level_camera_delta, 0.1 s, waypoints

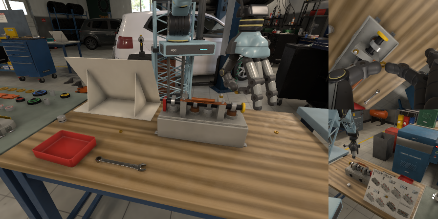R 239 191 488, 2 100 -2, 43 -3 -90, 6, tips 0 -16 158, 30 98 175, 0 13 160, -30 96 176. Base. Camera 394, 0 47 88, 100 0 0

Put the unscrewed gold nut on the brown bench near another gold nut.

R559527483495519499494t500503498i500500500m500494497r500500500 B501500500
